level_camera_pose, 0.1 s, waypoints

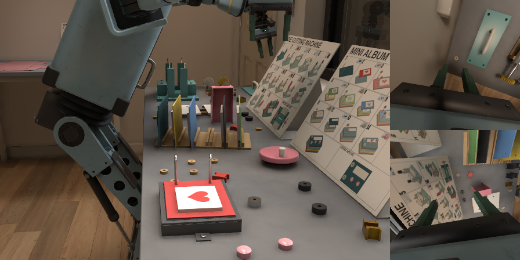R 214 72 1235, 0 100 0, -100 0 -9, 87. L 327 190 1928, 21 98 -5, -96 20 -18, 34. Base. Camera 348, 0 27 96, 100 0 0
R554518559500600500400500491087 L582548732521598495404520482034 B500500500

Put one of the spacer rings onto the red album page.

L582550732522598495407519469034
